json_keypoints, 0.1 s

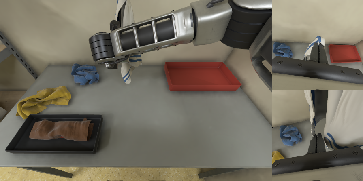R 539 83 208, 76 3 -64, 4 -100 0, 2. L 523 46 432, 82 -15 -55, -18 -98 0, 2. Base. Head 0 49. Camera 118 0 488, 66 0 -75, 0 -100 0
{"right": {"points": [447.3, 79.3, 285.6, 538.6, 93.7, 208.2, 539.4, 71.8, 208.3]}, "left": {"points": [423.7, 64.2, 497.3, 520.5, 34.9, 431.7, 524.6, 57.0, 431.8]}, "base": [0.0, 0.0, 0.000], "head": [-0.001, 0.850]}

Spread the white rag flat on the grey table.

{"right": {"points": [448.2, 79.1, 284.4, 539.6, 92.8, 207.2, 540.4, 72.7, 207.3]}, "left": {"points": [423.6, 64.2, 497.6, 520.7, 36.2, 432.1, 524.3, 55.9, 432.1]}, "head": [-0.001, 0.853]}
